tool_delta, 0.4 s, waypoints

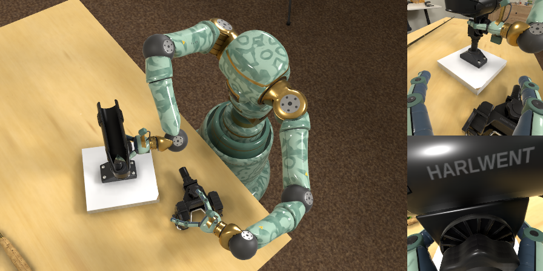R -113 946 485, -97 -1 -23, -23 5 97, 40, tips 0 -26 95, 0 24 96. L 87 935 330, -76 24 60, 62 0 79, 83, tips 0 50 96, 0 -49 97. Camera 1113, 12 86 49, 99 -14 0

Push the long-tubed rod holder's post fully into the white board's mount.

R498499500500500496485t500530489i500454465 L500500500t500500500i500500500
